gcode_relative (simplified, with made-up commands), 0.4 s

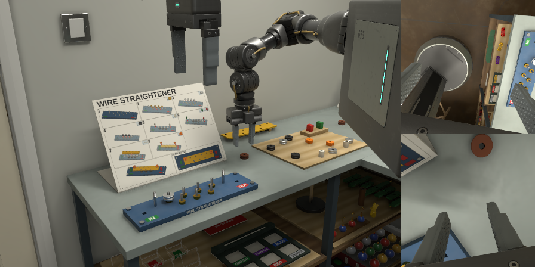R 350 -478 95, 0 0 -100, -92 -39 0, 45. L 457 107 442, 0 -1 -100, 50 -87 0, 110. Base. Camera 396 734 554, 8 -94 -33, -100 -7 -3

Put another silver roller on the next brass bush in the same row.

T1 G91 G1 X-60.1 Y-75.7 Z0.1 A-0.2 B0.2 C-4.1 S45.5
